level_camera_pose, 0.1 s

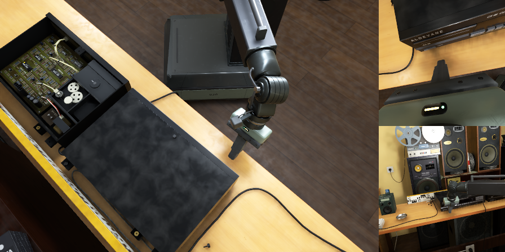R 114 881 288, -28 89 -35, -72 4 69, 0. Camera 910, -2 92 40, 100 2 0
R528720322472589465428504569000

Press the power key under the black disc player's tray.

R529721317475591466421502562000
